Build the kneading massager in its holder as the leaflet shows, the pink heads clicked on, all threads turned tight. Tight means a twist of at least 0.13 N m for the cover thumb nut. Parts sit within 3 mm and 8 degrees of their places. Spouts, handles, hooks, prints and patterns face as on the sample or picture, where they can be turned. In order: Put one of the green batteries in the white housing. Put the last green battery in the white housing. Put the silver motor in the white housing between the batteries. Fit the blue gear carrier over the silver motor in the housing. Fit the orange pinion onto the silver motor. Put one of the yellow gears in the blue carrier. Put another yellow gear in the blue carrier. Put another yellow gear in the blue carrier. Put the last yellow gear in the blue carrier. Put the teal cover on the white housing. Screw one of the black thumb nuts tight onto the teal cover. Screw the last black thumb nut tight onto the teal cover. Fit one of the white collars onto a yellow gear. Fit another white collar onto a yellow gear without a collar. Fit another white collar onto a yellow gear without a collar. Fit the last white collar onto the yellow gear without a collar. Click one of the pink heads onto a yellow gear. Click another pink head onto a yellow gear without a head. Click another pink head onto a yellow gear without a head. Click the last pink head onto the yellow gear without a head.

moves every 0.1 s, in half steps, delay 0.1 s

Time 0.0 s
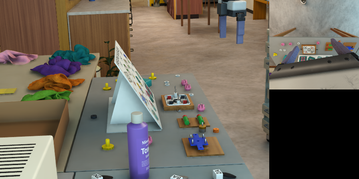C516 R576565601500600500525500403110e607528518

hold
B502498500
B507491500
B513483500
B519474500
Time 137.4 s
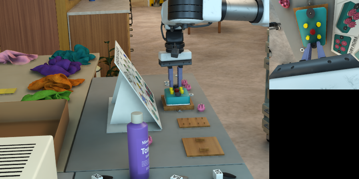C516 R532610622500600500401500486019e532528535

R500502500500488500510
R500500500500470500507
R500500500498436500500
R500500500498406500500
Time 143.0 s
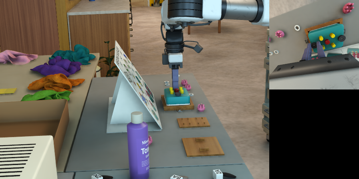C516 R532610622500600499477499403018e532527535

R500500500500616500500
R500500500500616500500
R500500500500614500500
R500500500500606500500
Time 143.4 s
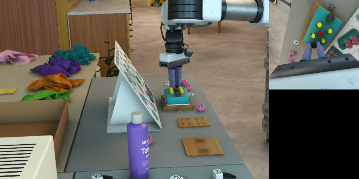C516 R532610622500600499414500450018e532528535

R500500500500570500500
hold
R500500500500506500500
hold
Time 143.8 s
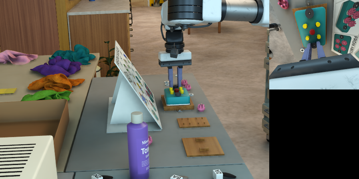C516 R532610622500600499401500488018e532528535

hold
R500500500500486500510
R500500500500468500507
R500500500500434500500
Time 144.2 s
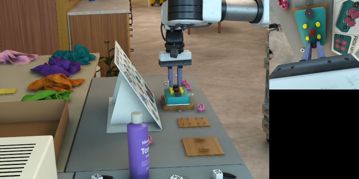C516 R532610622500600499402500483018e532528535

R500500500500406500500
R500500500500390500500
R500500500500386500500
R500500500498384500500
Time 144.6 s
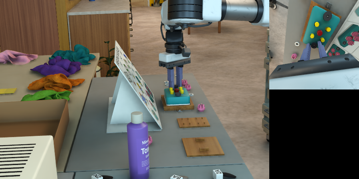C516 R532610622500600499425500433025e532528535

R500500500498386500500
R502500500500386500500
R502502500500386502500
R500502500500386502500
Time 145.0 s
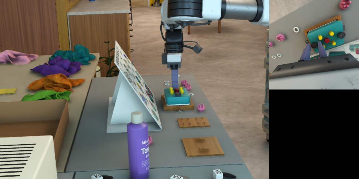C516 R532610622501600499497499400025e532527535

R500500500500386500500
R500500500500386500500
R500500500500386500500e500500500
R500500500500386502500
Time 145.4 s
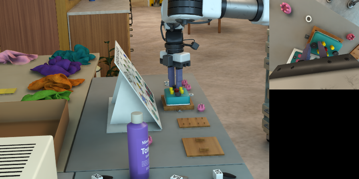C516 R532610622501600499576499436025e532525536

R500500500500384502500
R500500500500386500500
R500500500500386500500
R500500500498386500500
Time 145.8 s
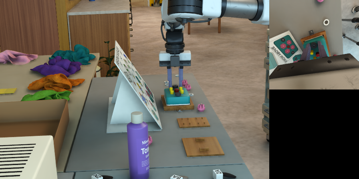C516 R532610622501600499599499511025e532524536

R500500500498386502500
R500500500500386502500
R500500500500386502500
R500500500500386500500
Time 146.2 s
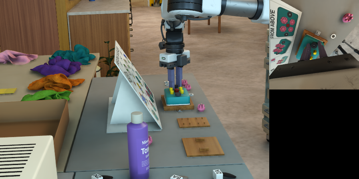C516 R532610622500600499561501579025e532523537

R500500500500386500500
R500500500500384500500
R500500500500384502500e501496504
R500500500500386502500
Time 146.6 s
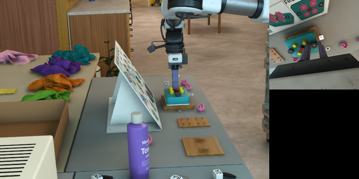C516 R532610622501600499485501599025e532521537

R500500500500386500500
R500498500500386500500
R500498500498396500484
R500500500498444500500
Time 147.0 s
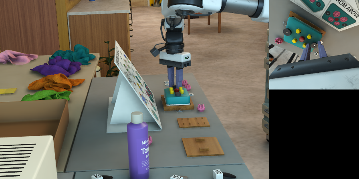C516 R532610622500600499419501558025e532519538

R500500500500502500500
R500500500500558500500
R500500500500594500500
R500500500500612500500
